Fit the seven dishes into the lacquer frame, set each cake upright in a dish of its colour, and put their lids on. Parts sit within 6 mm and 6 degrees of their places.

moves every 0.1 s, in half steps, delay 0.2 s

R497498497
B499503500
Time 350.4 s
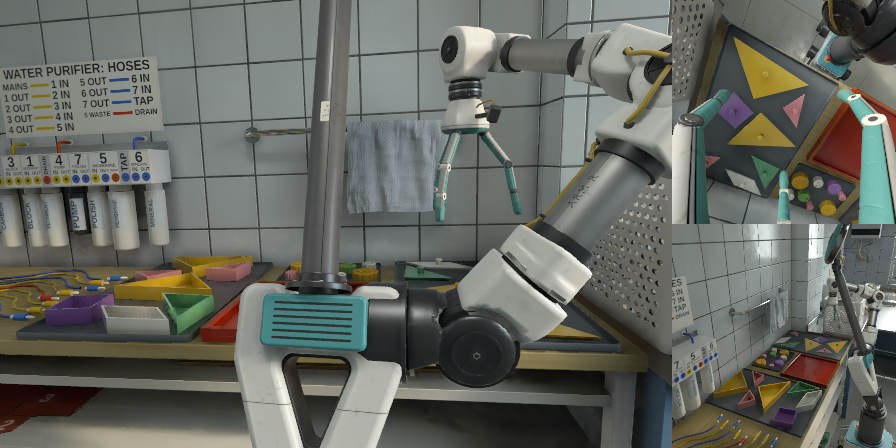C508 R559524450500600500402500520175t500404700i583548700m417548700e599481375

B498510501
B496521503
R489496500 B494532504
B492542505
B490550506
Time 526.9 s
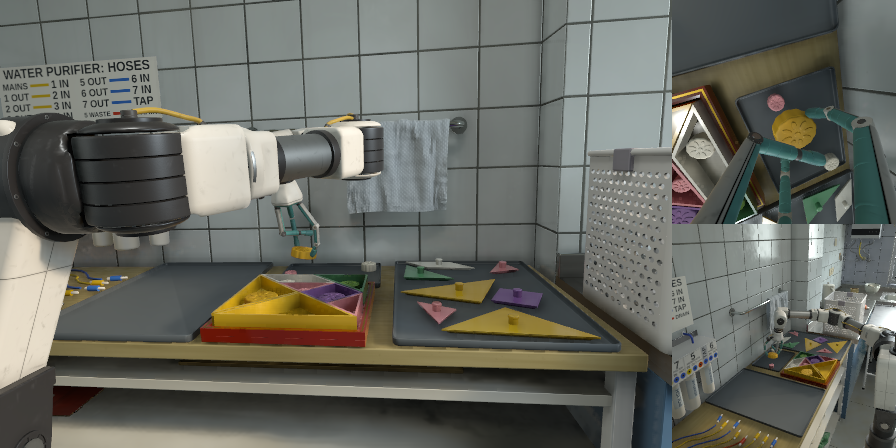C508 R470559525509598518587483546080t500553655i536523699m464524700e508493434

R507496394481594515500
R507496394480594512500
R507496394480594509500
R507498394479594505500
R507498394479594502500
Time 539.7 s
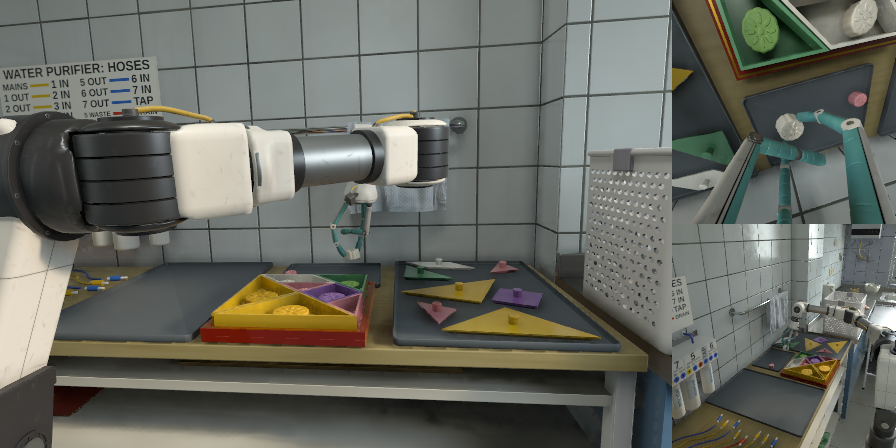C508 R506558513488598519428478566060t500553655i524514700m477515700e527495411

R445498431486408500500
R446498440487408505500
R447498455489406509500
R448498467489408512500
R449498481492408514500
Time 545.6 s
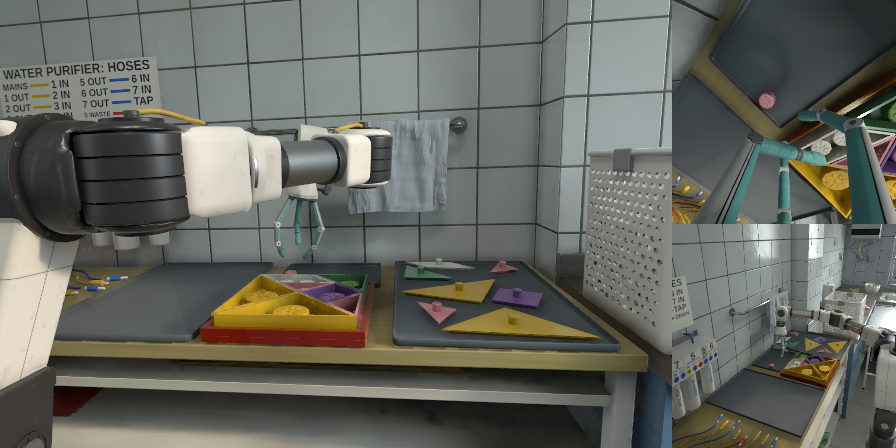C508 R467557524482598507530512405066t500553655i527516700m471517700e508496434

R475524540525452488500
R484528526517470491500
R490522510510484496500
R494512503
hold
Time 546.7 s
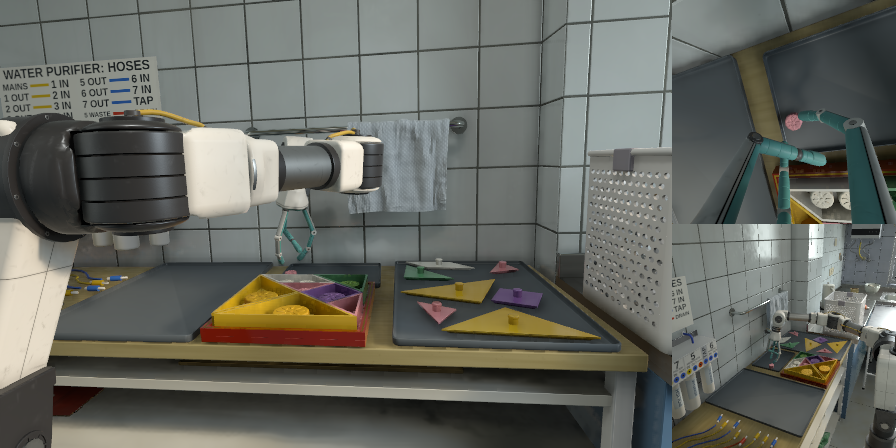C508 R463563533485597519561524424066t500553655i527516700m471517700e505500436

R500544497
R497532497
R497518497
hold
hold
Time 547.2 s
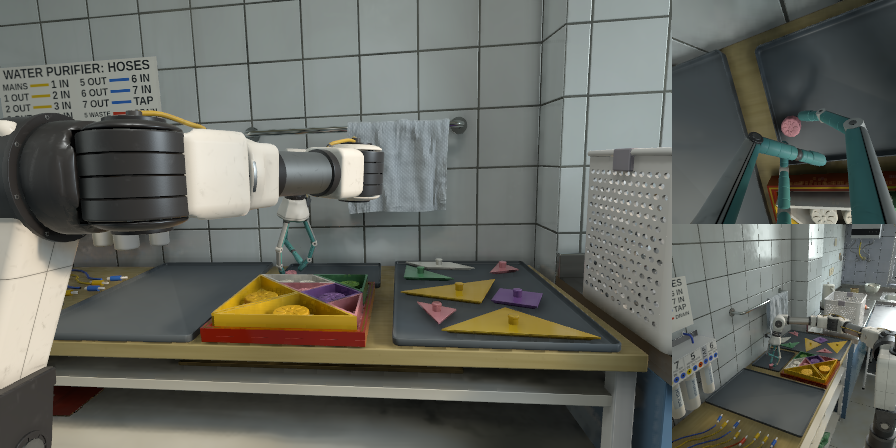C508 R463571533485597519561524424066t500553655i527516700m471517700e505503436

hold
Ri496497500m504497500
hold
Ri496497500m504498500
Ri495498500m504498500
Ri495498500m504498500
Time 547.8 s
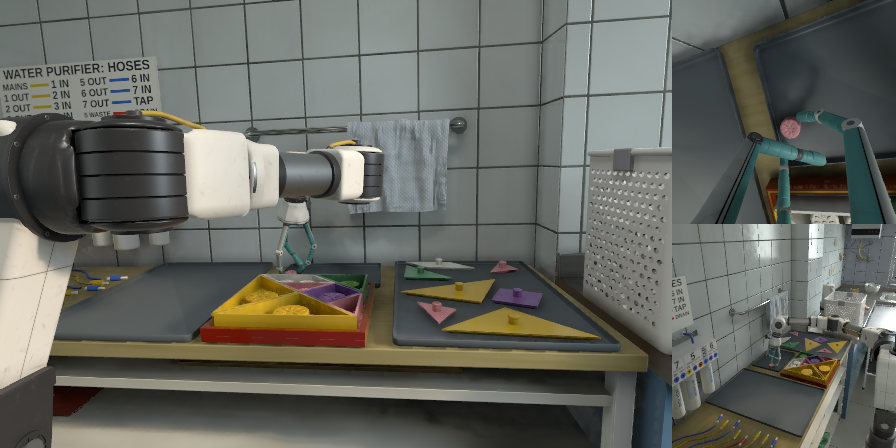C508 R463572533485597519561524424060t500553655i523513700m474514700e505504436

Ri496498500m504498500
Ri497498500m504497500
Ri495497499m504498500
Ri494497499m505498500
Ri493498498m506499499
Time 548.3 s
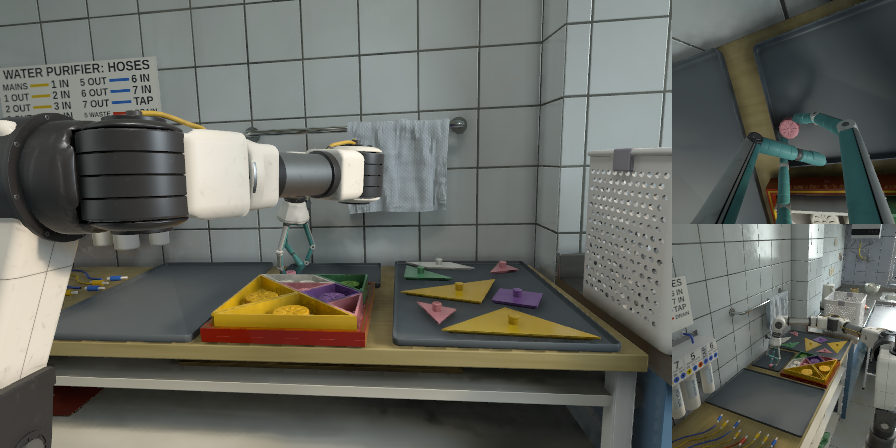C508 R463572533485597519561524424054t500553655i519510700m478511700e505504436

Ri493499498m508499499
Ri493501498m509499498
Rm510500498
hold
hold
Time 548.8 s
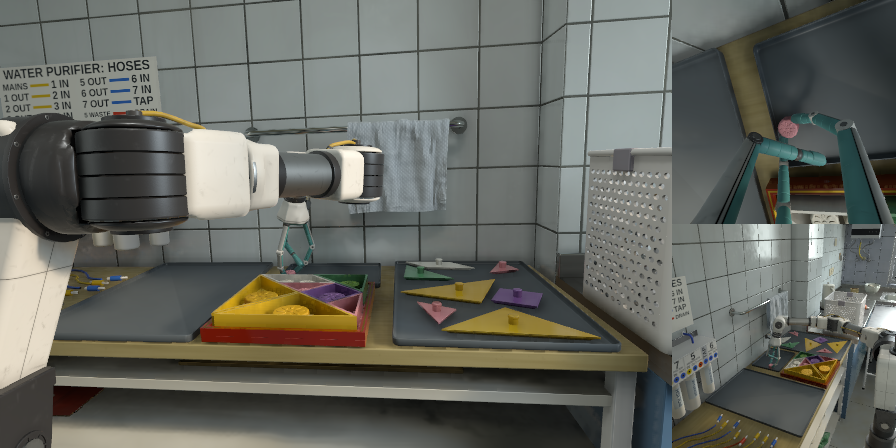C508 R463572533485597519561524424052t500553655i518510700m479511700e505504436

hold
R499498499
hold
hold
R499490499
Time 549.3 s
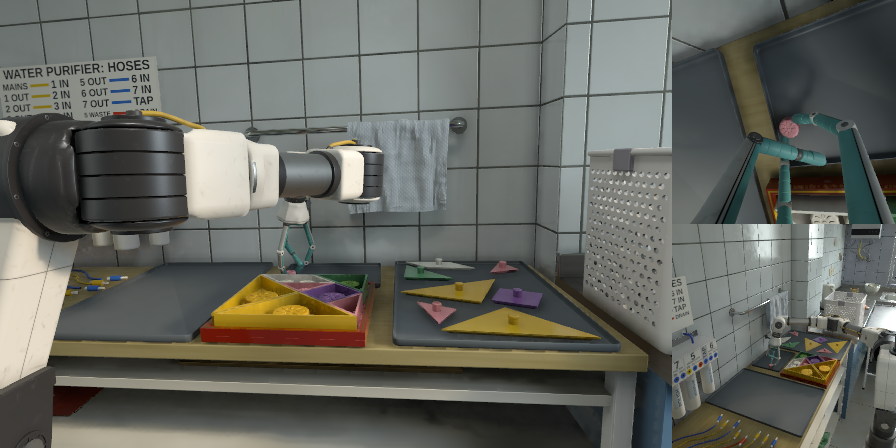C508 R463572533485597519561524424052t500553655i518510700m481512700e505504436

R499478499
R499456499
R498436493
R505426477500496500500
R516426454500490500500e533466474
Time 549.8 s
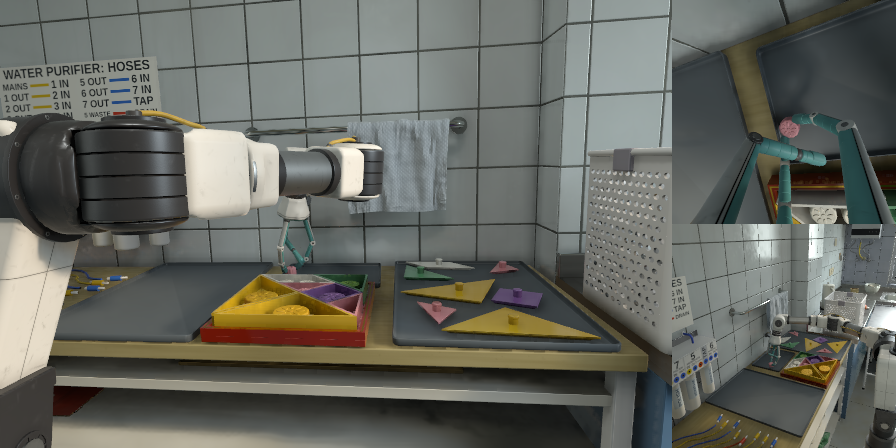C508 R463567533485597519561524424052t500553655i518510700m481513700e505501436

R531442427499482499500
R542462401499476499500
R547482387497472500500
R551490380497470500500
R551496377497470500500
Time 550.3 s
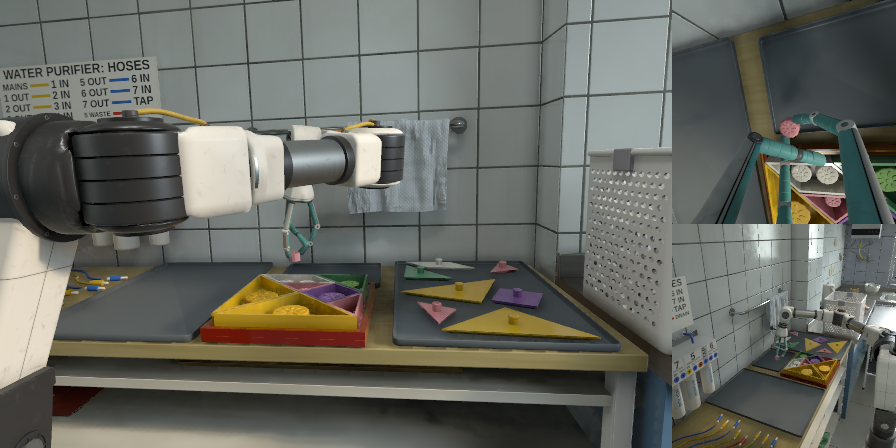C508 R469556518483597517570524433052t500553655i518510700m481513700e517497425

R549496376499470499500
R549498376499470499500
R551498374497468500500
R551498374497468500500
R551496377499470501500
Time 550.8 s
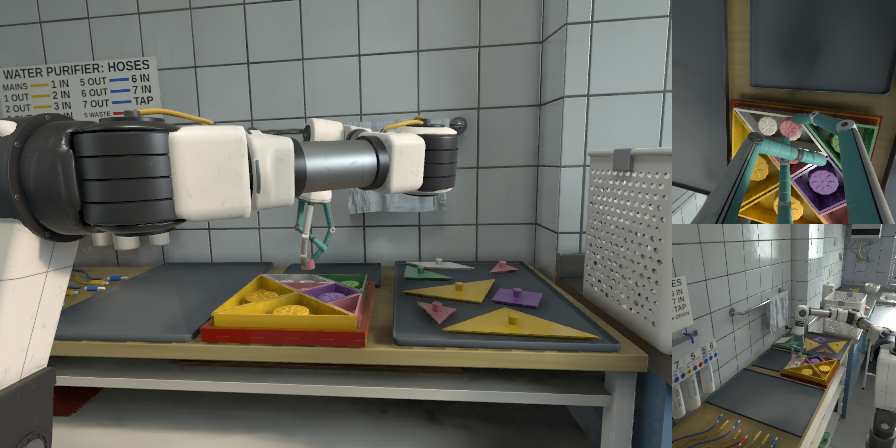C508 R480556492481597512583523450052t500553655i518510700m481513700e532499404

R551496377499470501500
R549498376499470501500
R551498377499468501500
R548498380499470501500
R546498389499472501500
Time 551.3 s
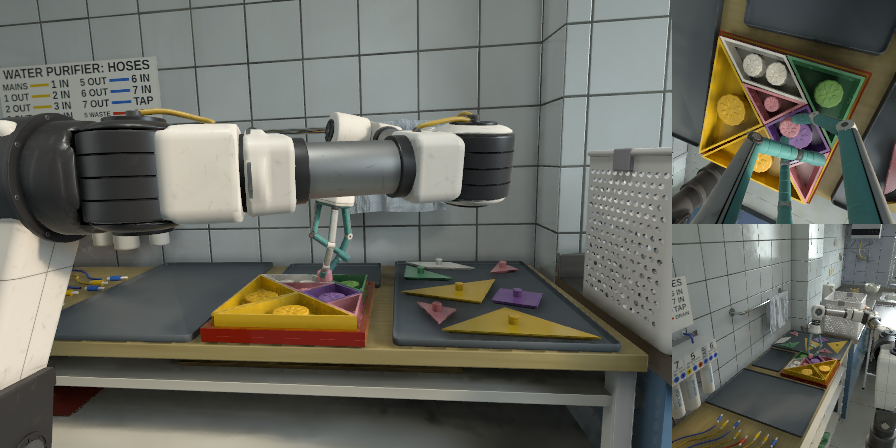C508 R490556466478597508592524469052t500553655i518510700m481513700e540500379

R537500403499476501500
R528506427500482500500
R517512450500488500500
R509510473
R503506489497496500500
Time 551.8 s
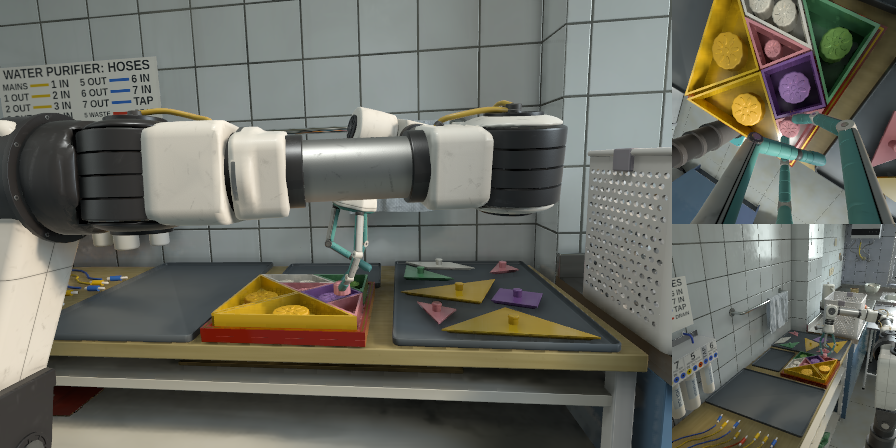C508 R498557447476597504596524485052t500553655i518510700m481513700e542500360

hold
hold
R497498497500500500500
hold
hold
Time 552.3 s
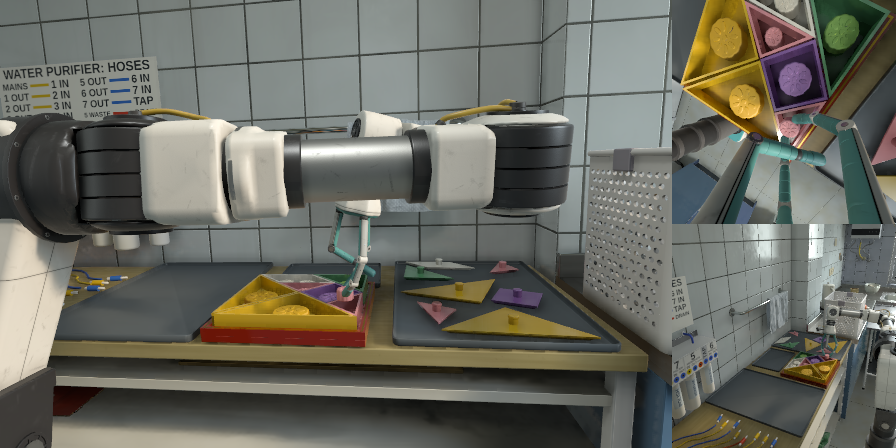C508 R499558445476597503596524486052t500553655i518510700m481513700e542500359

hold
R499504499
R499510499
R499522499501500499500
R496530499
R497534497
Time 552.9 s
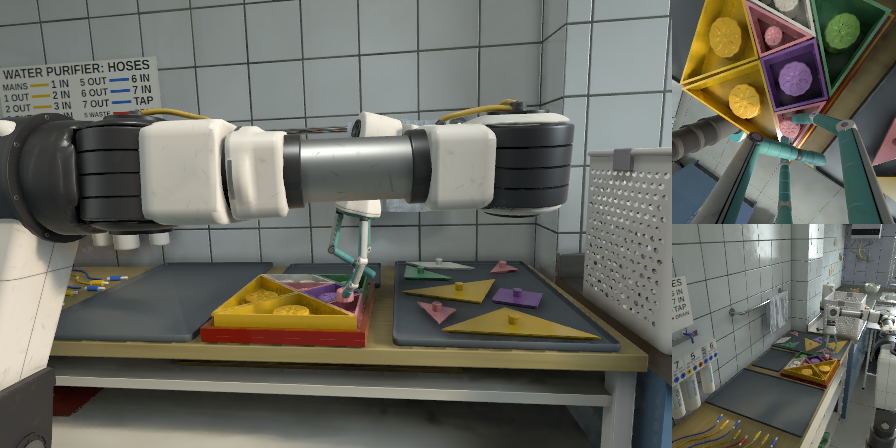C508 R499559445476597503596524486052t500553655i518510700m481513700e542500358

R497534497
R499530499
R499522499
R499512499
hold
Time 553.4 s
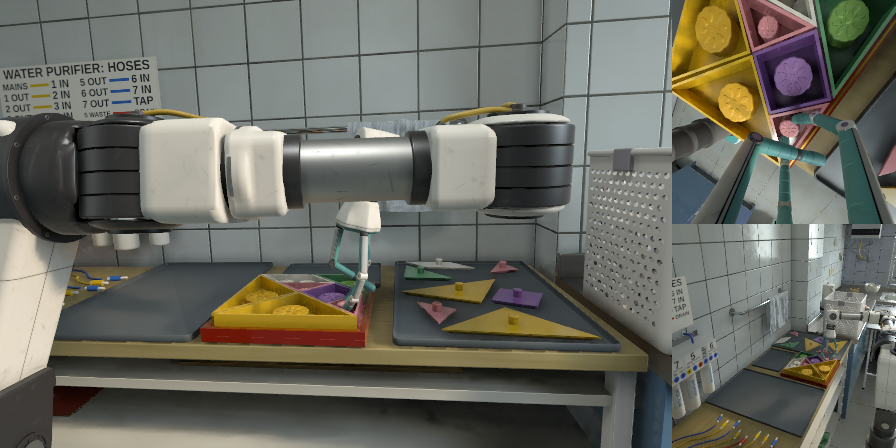C508 R499567445476597503596524486052t500553655i518510700m481513700e542500358

R496500499
hold
hold
hold
Ri505503500m497502500
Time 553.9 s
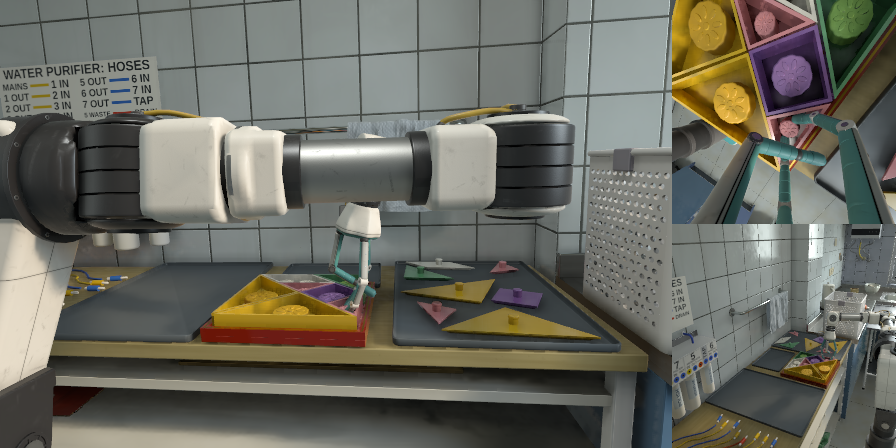C508 R499568445476597503596524486052t500553655i518510700m481513700e542500358

Ri504502500m496503500
Ri504502500m495503500
Ri502501500m498500500
hold
hold
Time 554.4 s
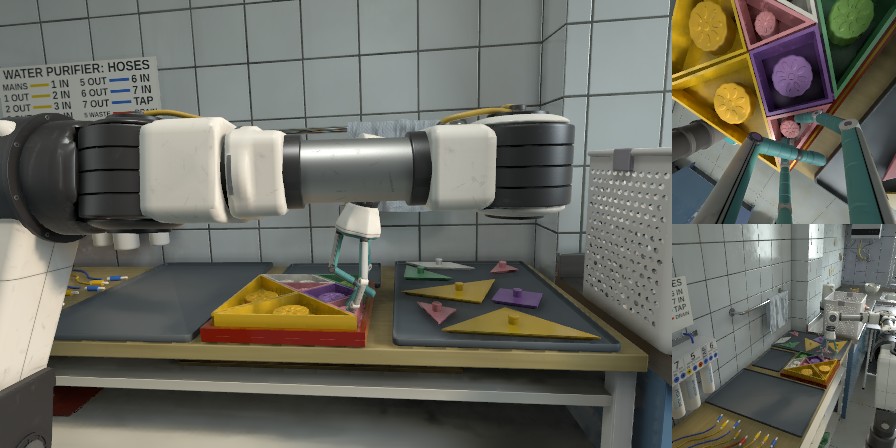C508 R498568445476597503596524486059t500553655i522513700m477516700e542500358

Rm501499500
Rm500499499
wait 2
R499488499
R499476499
R499456499
R497442497
R497444497
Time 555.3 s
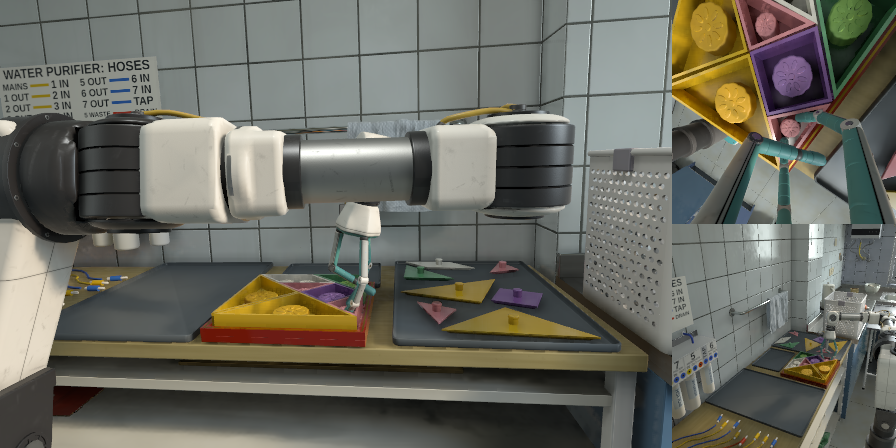C508 R499566445476597504596524486058t500553655i523513700m477514699e542500358

R497456497
R499472499
hold
hold
hold
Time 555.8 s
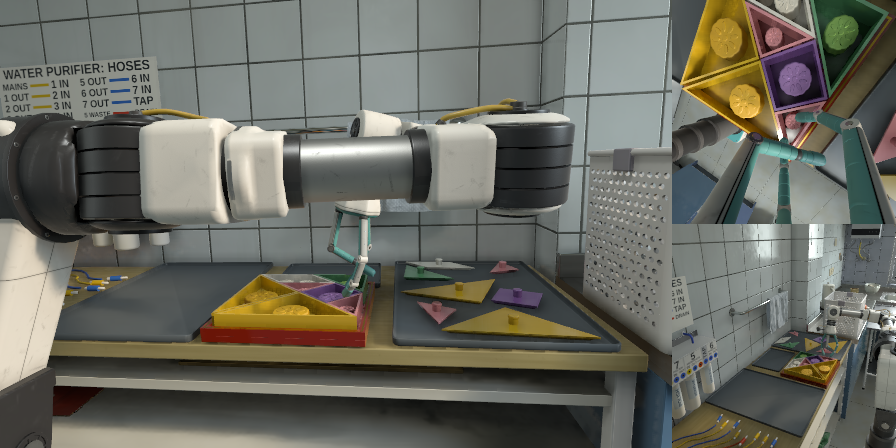C508 R499557445476597504596524486058t500553655i523513700m477514699e542500359

hold
B501497500
B503489500
B505477500
B508465499
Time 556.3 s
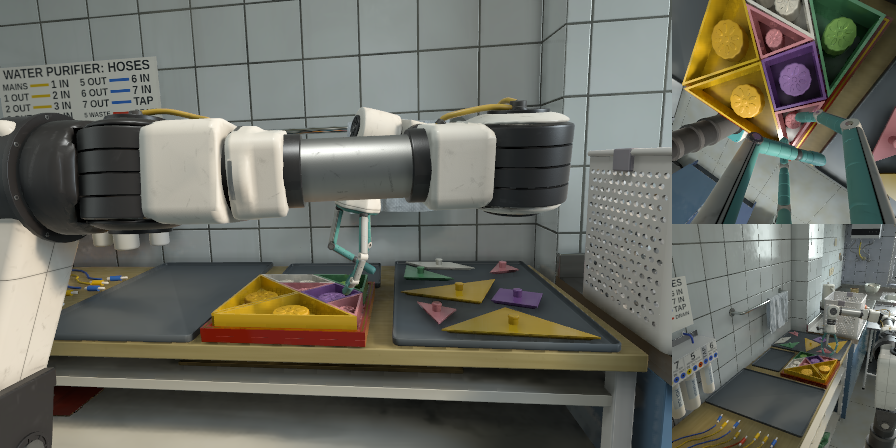C508 R499556446477597504596524486058t500553655i523513700m477514699e544500359

B511455499
B513448499
B513445499
B513444499
B513447499
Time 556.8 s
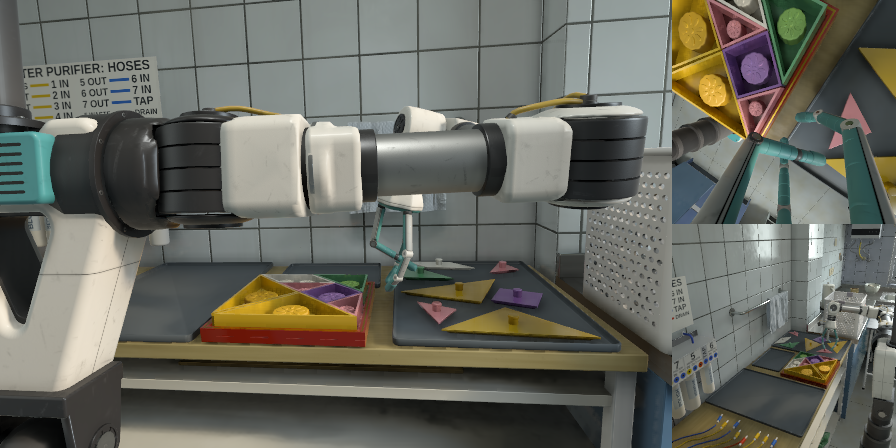C508 R526557448476597503596524486058t500553655i523513700m477514699e569500360

B512452499
B511459499
B508467499
B505478499
B502490500
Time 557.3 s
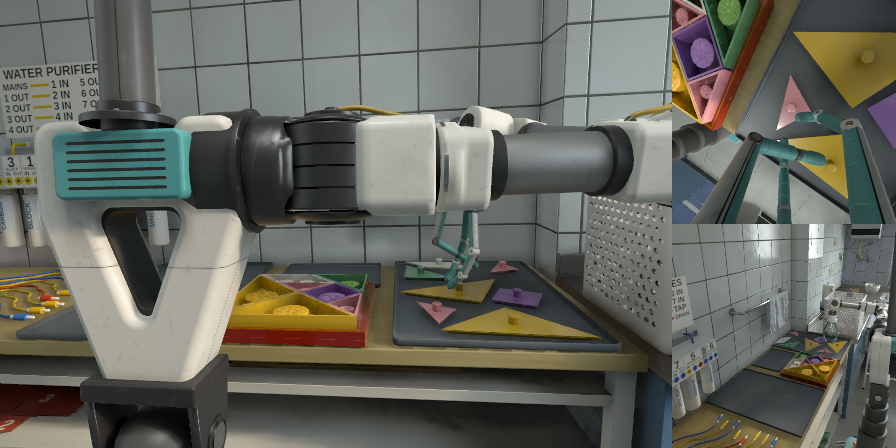C508 R552557451476597504596524485058t500553655i523513700m477514699e594500364

hold
hold
R493496499
hold
hold
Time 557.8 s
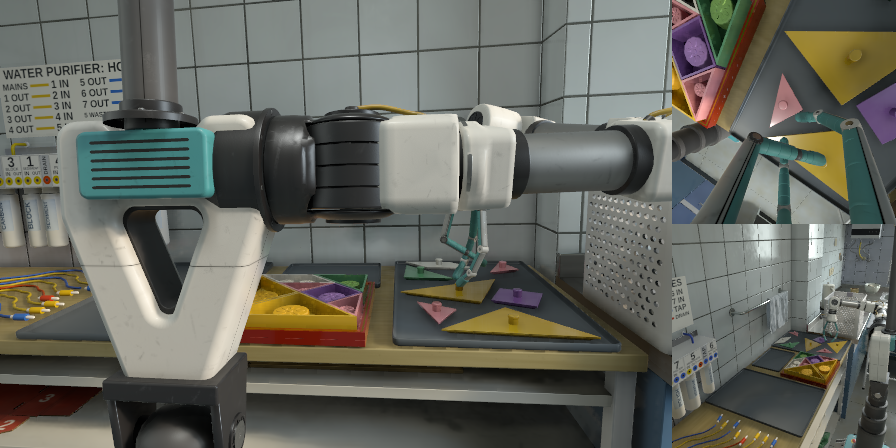C508 R553556451477597504596524485058t500553655i523513700m477514699e597500365

hold
hold
hold
hold
R494498506503496497500
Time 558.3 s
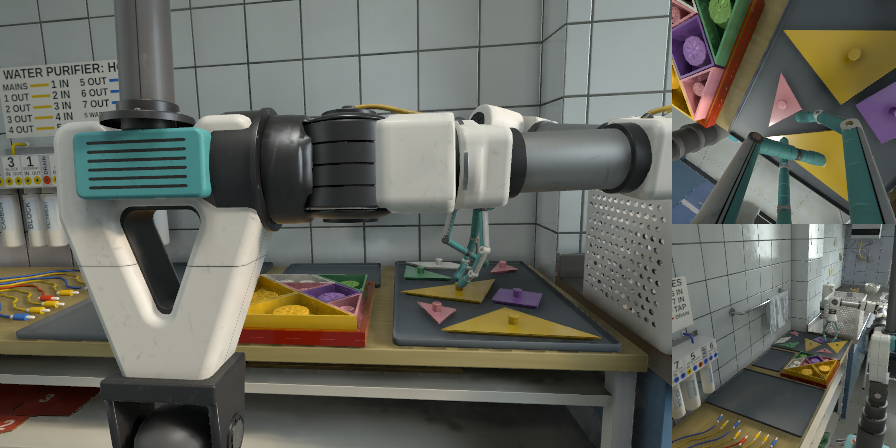C508 R554557451476597504596524485058t500553655i523513700m477514699e597500364

R493498516507492496500
R490498537511482491500
R484500557518474487500
R479500583522464480500
R475502601528454474500
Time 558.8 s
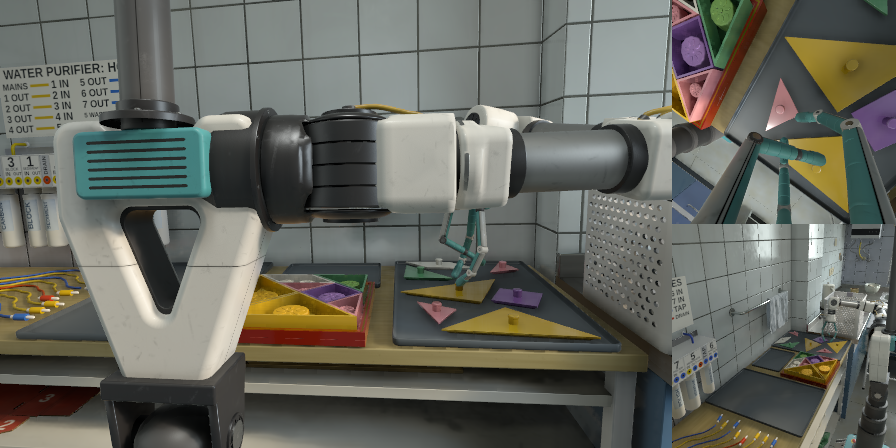C508 R553557456480598507598520495058t500553655i523513700m477514699e597500368

R477502614530448468500
R480504622530444465500
R486502625530442463500
R489504625527442460500e479500583
R497504625527442457500
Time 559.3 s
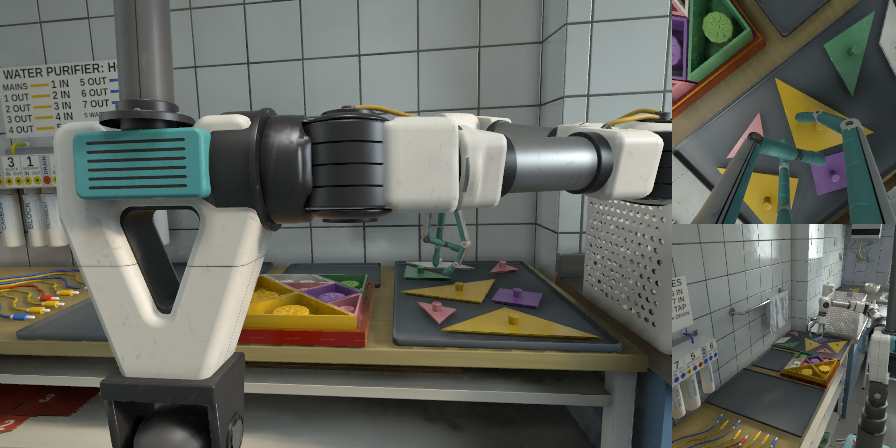C508 R551558481496597522594496533058t500553655i523513700m477514699e595501387

R504504623524442454500
R516504623522444451500
R523506618519448451500
R529508614516454454500
R531510607513462460500
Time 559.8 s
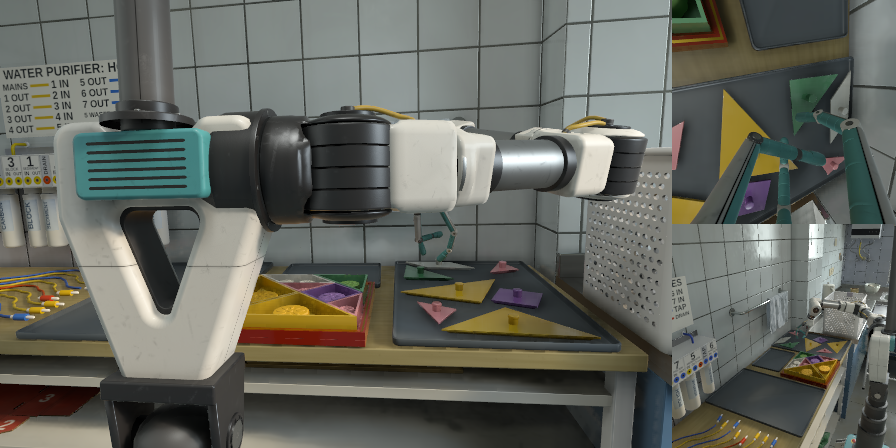C508 R555560509515591539566462564058t500553655i523513700m477514699e589501404

R533514598511470469500
R532516591508478477500
R533518584504486484500
R531516574504492490500
R525514560503496494500
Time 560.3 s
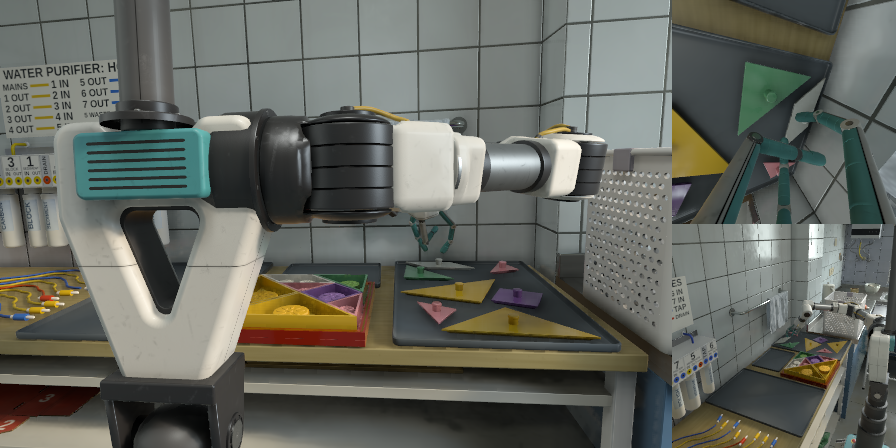C508 R563563531524584548541446574058t500553655i523513700m477514699e584503415

R521510545
R511504527
R505500513
hold
hold
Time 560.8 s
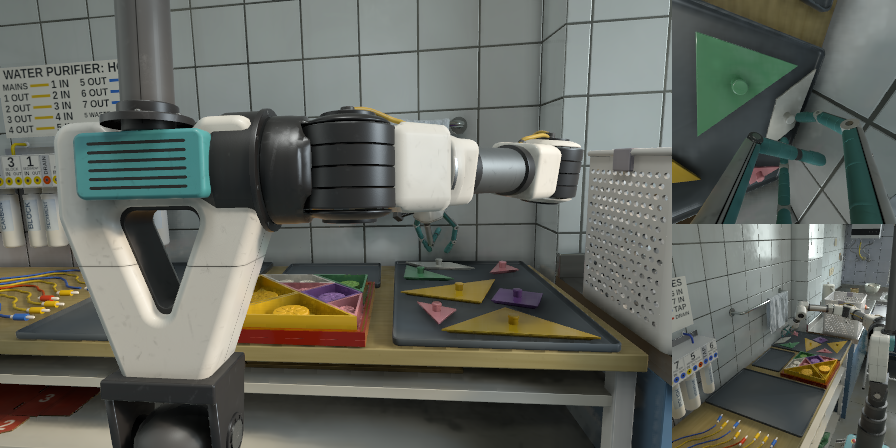C508 R568565540525583549538444574058t500553655i523513700m477514699e580504420

hold
R499502501
R500508506
R503520514e493504507
R505528518
R508532521
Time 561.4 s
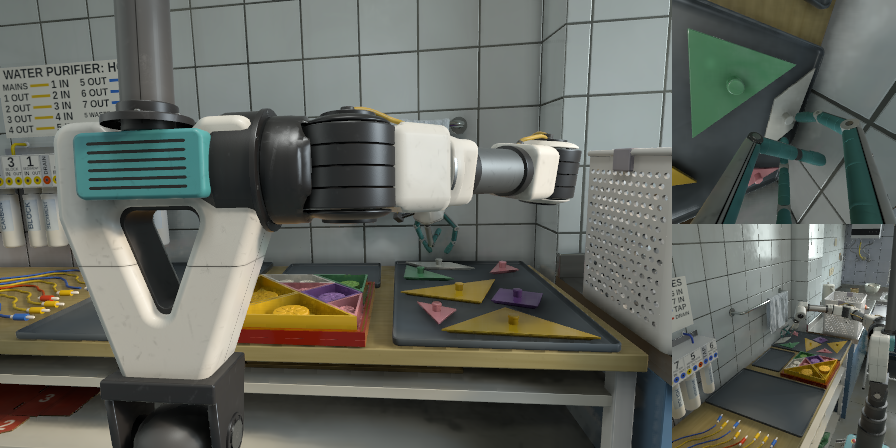C508 R568567542525583550538444574058t500553655i523513700m477514699e580505421

R506532520
R505526515
R504518510
R502508504
hold
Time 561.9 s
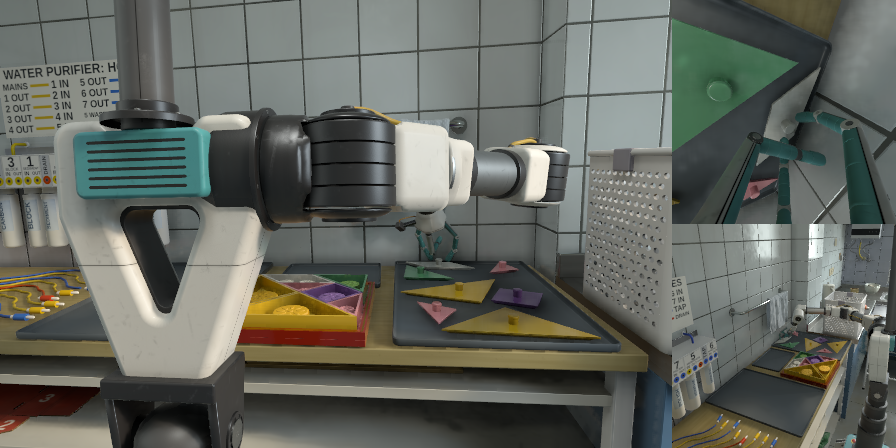C508 R570574546525583550538444574058t500553655i523513700m477514699e578507424

R497498500
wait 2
Ri495497501m504498501
hold
Ri495497501m505497501
Ri493496499m506496500
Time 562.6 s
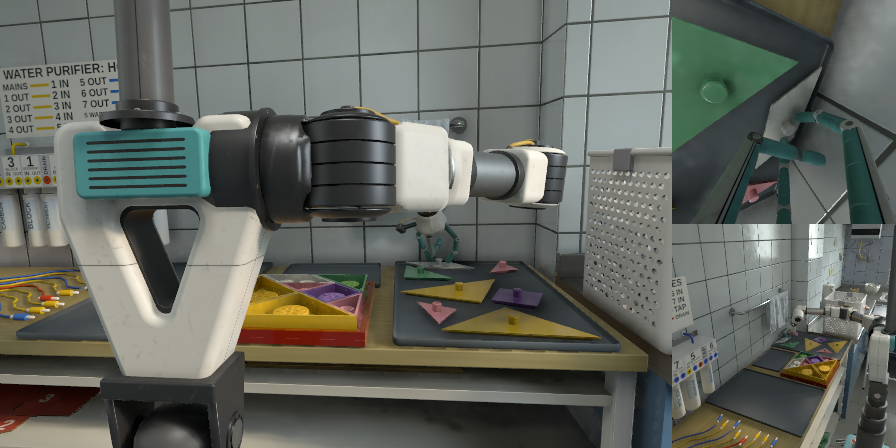C508 R570574546525583550538444574055t500553655i521512700m479513700e577507424

Ri493496499m506496500
Ri493496499m507496499
Ri494496499m507496499
Ri493496499m507495499
Rm508495498
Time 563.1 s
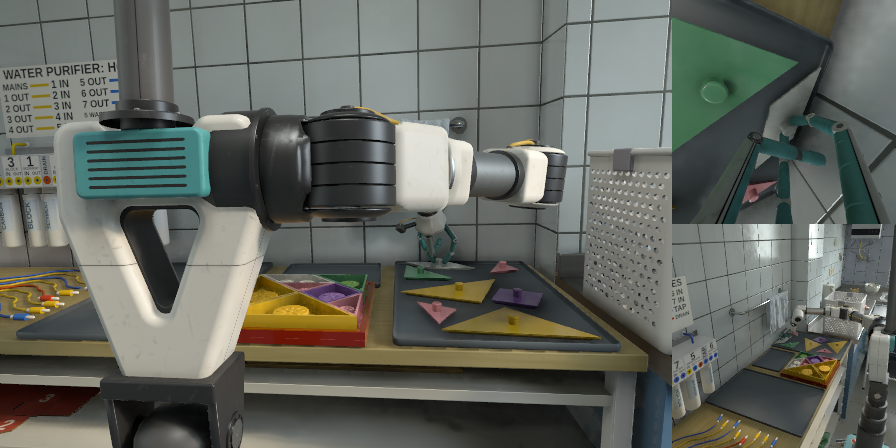C508 R570574546525583550538444574042t500553655i513507700m487507701e577507424

Ri491496498m510495497
Ri490496496
Rm511496497
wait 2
R496492493
R493482487
R488466478
R484450468
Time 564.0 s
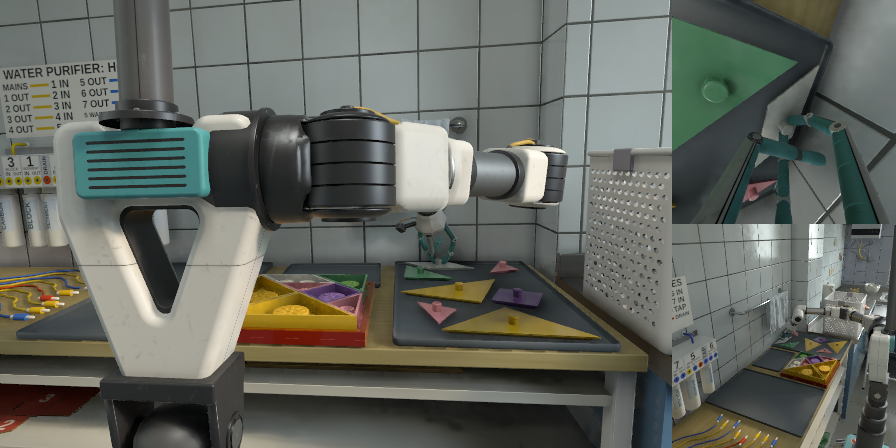C508 R570573545525583550538444574040t500553655i512504700m488505701e578507424

R473444450
R463446432
R446452415
R427458405
R409468407499498499500
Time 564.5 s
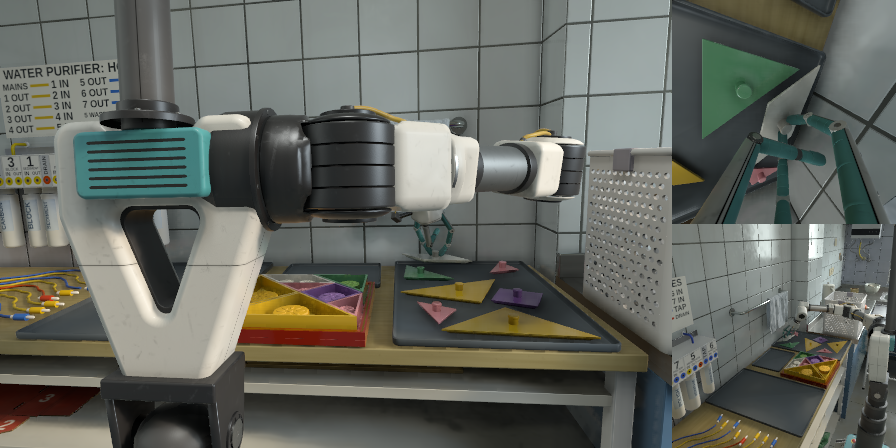C508 R564564535525583550538444573040t500553655i512504700m488504701e582503417

R393474418
R381480428
R374484438499498501500
R370488442
R371488444
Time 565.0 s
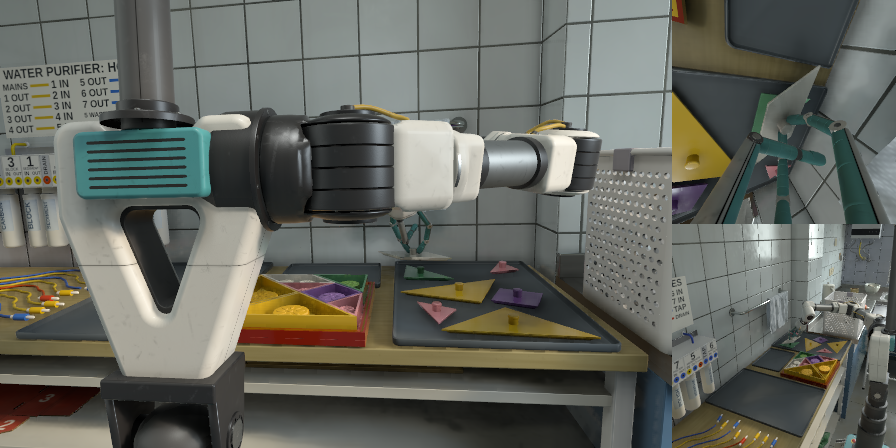C508 R542559519525583551537444574040t500553655i512504700m488504701e583501416

R370488445
R370488445500498500500e456490558
R370488445
R370488445
R370488445
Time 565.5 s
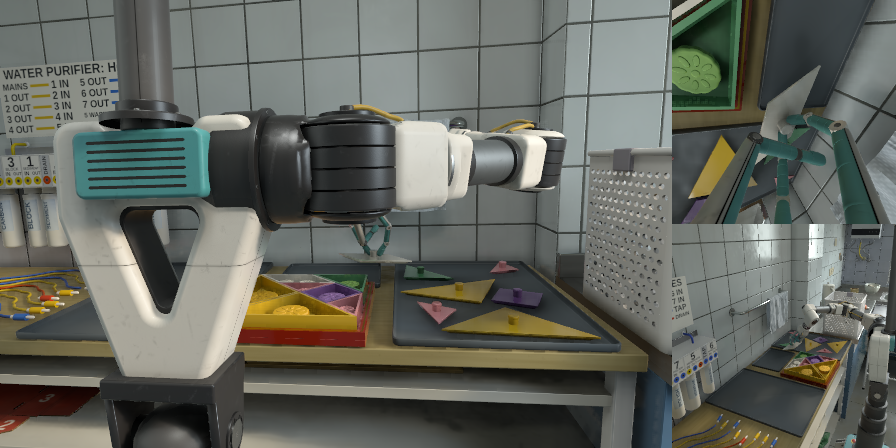C508 R515557508524583551536444574040t500553655i512504700m488504701e574499428

R370488445500498500500
R370488445
R373490445499498501500e411464564
R383492449499498501500e412438554
R397494454e419438544
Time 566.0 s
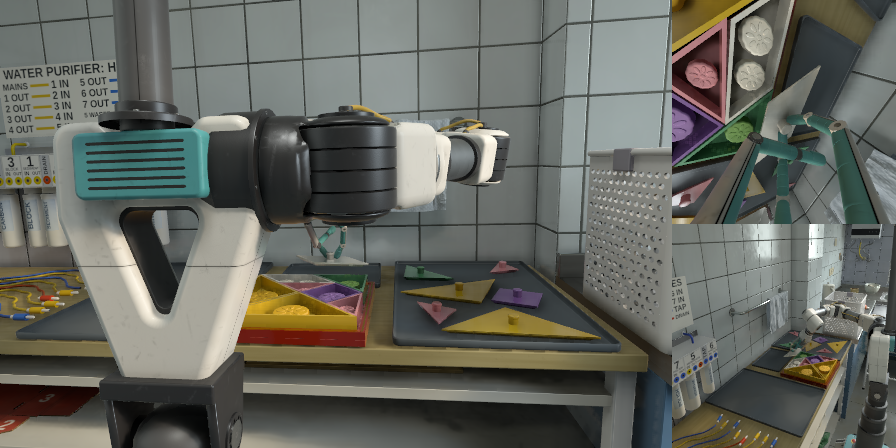C508 R487555497523583551536444575040t500553655i512504700m488504701e557496444

R423504465
R449514476
R473514488
R489510495
hold
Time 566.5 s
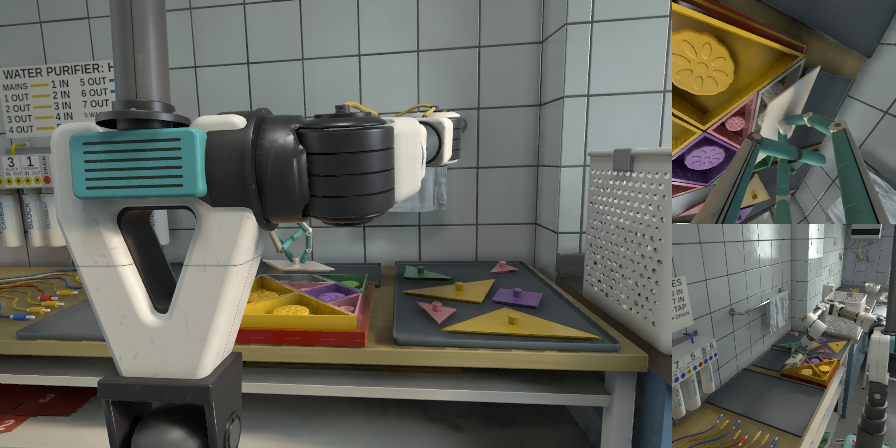C508 R472556491523583551535444575040t500553655i512504700m488504701e543489452

hold
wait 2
R499504499500498497500
R500512500
R499520501498498496500
R497524500
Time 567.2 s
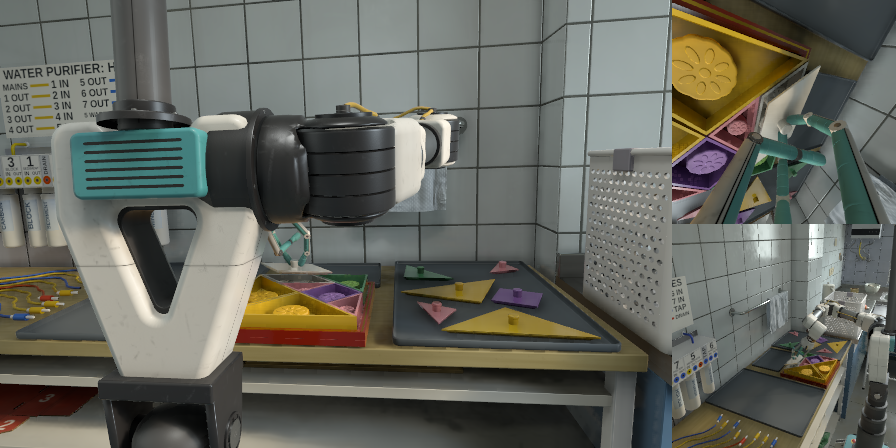C508 R472558491523583551535444575040t500553655i512504700m488504701e543490452

R497522500
R497520497
hold
hold
R497500497
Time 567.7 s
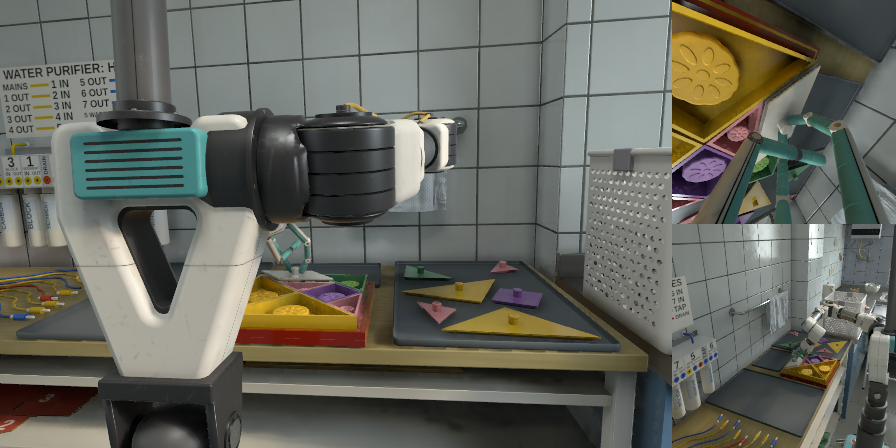C508 R472563491524583550534444576040t500553655i512504700m488504701e542493453

hold
hold
hold
Ri505503499m495503499
Ri504502499m496502499
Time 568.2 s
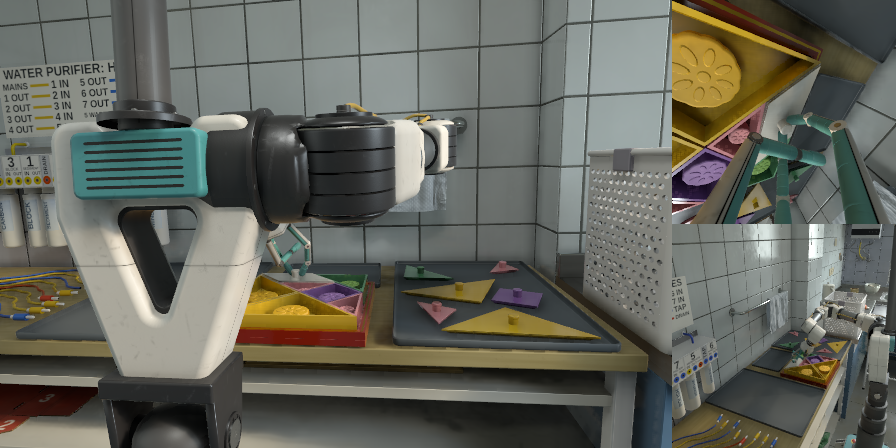C508 R472563491524583550534444576040t500553655i512504700m488504701e542493453

Ri504503499m496502499
R499498499i505503500m496503500
Ri502503501m498503501
Ri500502501m499502500
Rm501501500
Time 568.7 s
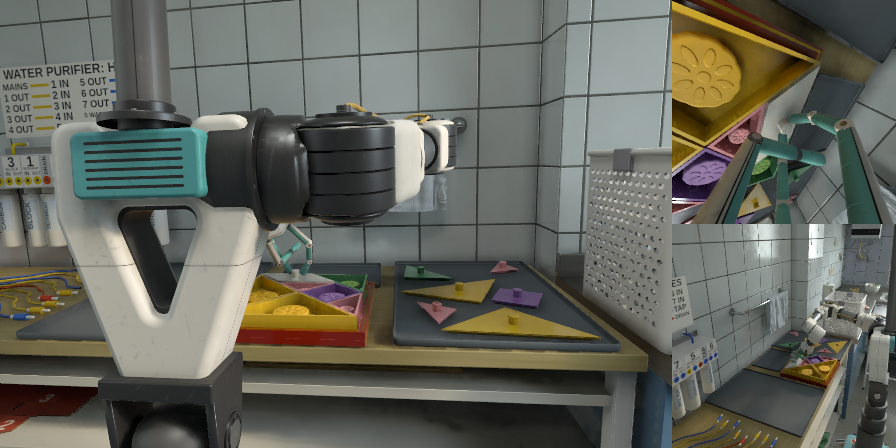C508 R472563491524583550534444576049t500553655i519508699m482508700e542493453

Ri499501500
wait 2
R499492499
R499484499
R497470497
R497458497
R497450497e504460493
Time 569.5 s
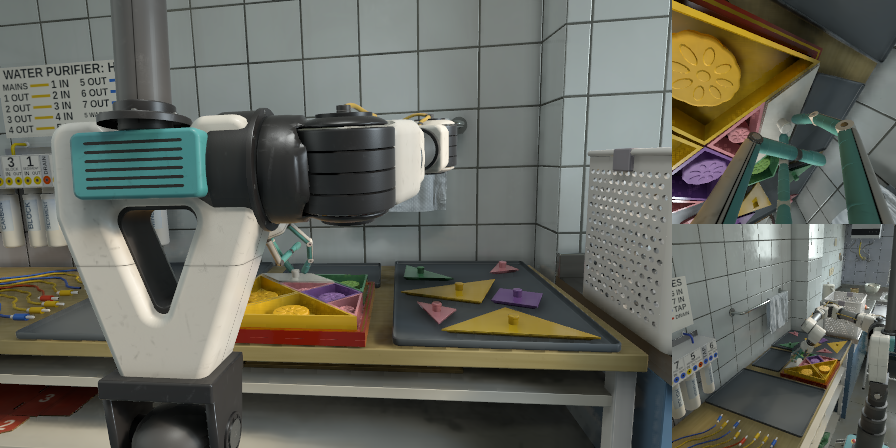C508 R472562491524583550534444576049t500553655i518510700m483509700e543492453

R497450500e504444490
R496458499
R497470497
hold
R499492499
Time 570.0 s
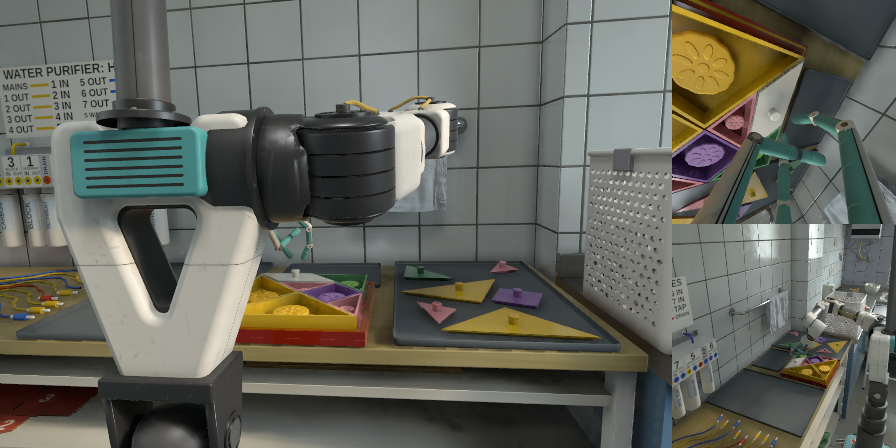C508 R472553491524583550534444576049t500553655i518510700m483509700e542483451

hold
hold
hold
R506498497499502501500t500438543i497498500m503499500
R518496495499504504500t500440541i500501500m499501500
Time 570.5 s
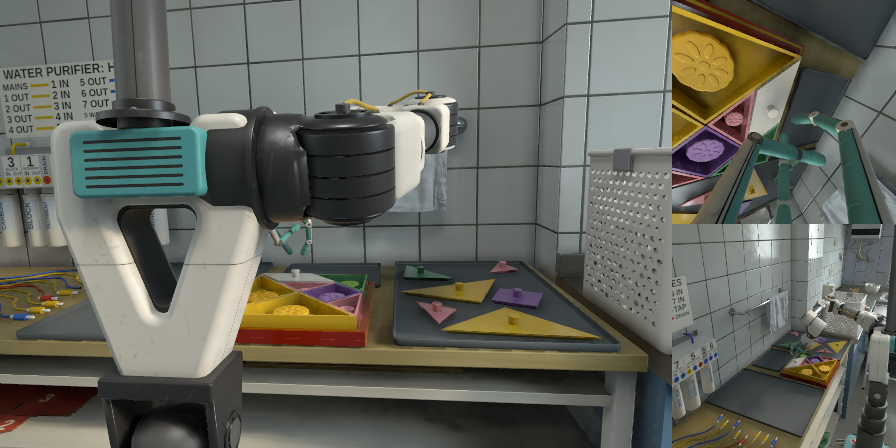C508 R472552491524583550534444576049t500553655i518510700m483509700e542482451

R539496493496508507500t500455524i501501500
R563496491495512509500t500477506
R587496490492518512500
R609496488490522516500
R621496486489526517500
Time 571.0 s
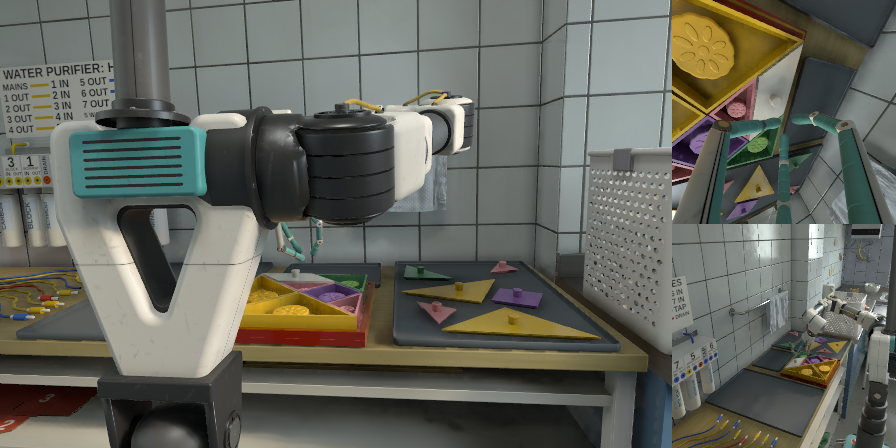C508 R481552490523586546541448575027t500482699i518511700m482510700e553484446

R630496486486528517500
R631496484486530517500
R631496484486530514500
R631496484486530514500
R631496484485530513500
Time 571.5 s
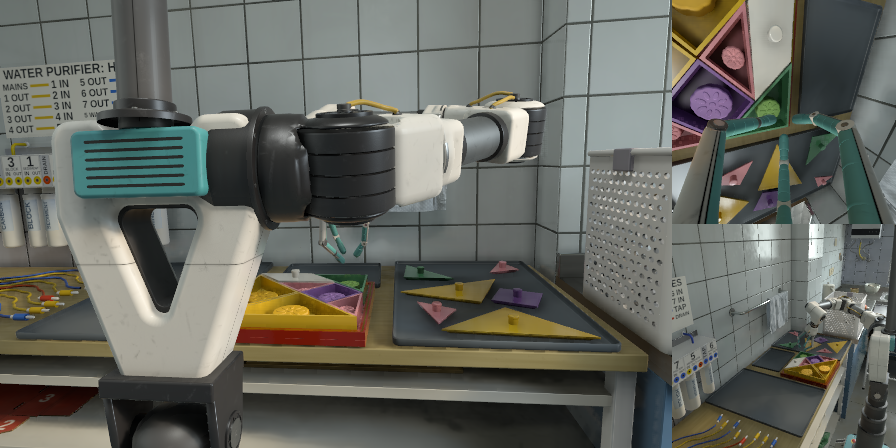C508 R508552486519592534562462569028t500480699i518511700m482510700e575489426

R631496484486530512500e566516399
R633496486486530512500e553514407
R633496486486530512500e545514413
R631496484485532510500e536512421
R631496484486532509500e531512427
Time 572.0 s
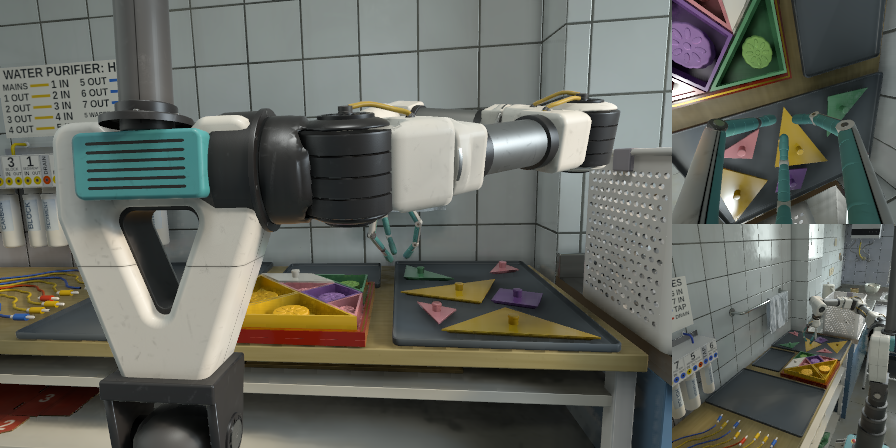C508 R537552482516597520579475557028t500480699i518511700m482510700e588492405

R631496484485532507500e523508441
R631498484485530507500
R633498486485530507500
R633496486485532505500
R631496484485532505500
